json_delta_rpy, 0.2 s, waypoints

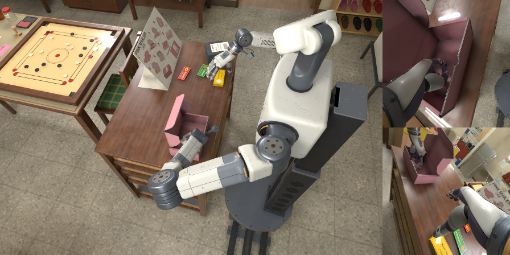R 387 -293 984, 9 9 -99, 68 72 13, 96, tips 15 -12 123, 21 106 124, 4 106 125, -13 107 122, -28 105 102. L 396 84 842, -15 9 -98, -78 60 17, 0, tips 33 -78 95, 29 -111 121, 5 -40 64, -10 -37 59, -22 -38 54. Base. Camera 133 616 1965, 24 -48 -84, -93 -36 -7

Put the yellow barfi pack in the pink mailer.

{"right": {"position": {"x": 1.6, "y": -0.8, "z": -1.1}, "rotation": {"roll": 0.1, "pitch": 0.1, "yaw": 0.0}, "thumb": {"thumb_x": -0.3, "thumb_y": 0.0, "thumb_z": 0.6}, "index": {"index_x": 0.3, "index_y": -0.3, "index_z": 0.2}, "middle": {"middle_x": -0.1, "middle_y": -0.6, "middle_z": 0.4}, "ring": {"ring_x": 0.0, "ring_y": -0.7, "ring_z": 0.1}, "little": {"little_x": 0.1, "little_y": 0.0, "little_z": 0.1}}, "left": {"position": {"x": -1.1, "y": 0.8, "z": -6.9}, "rotation": {"roll": 1.7, "pitch": 1.8, "yaw": -0.1}, "thumb": {"thumb_x": 0.0, "thumb_y": 0.6, "thumb_z": 0.8}, "index": {"index_x": 2.0, "index_y": -1.0, "index_z": -0.4}, "middle": {"middle_x": 0.0, "middle_y": 0.0, "middle_z": -0.1}, "ring": {"ring_x": 0.0, "ring_y": 0.0, "ring_z": -0.1}, "little": {"little_x": 0.1, "little_y": -0.1, "little_z": 0.0}}, "base": {"forward": 0.0, "left": -0.3, "turn_left": 0.0}}
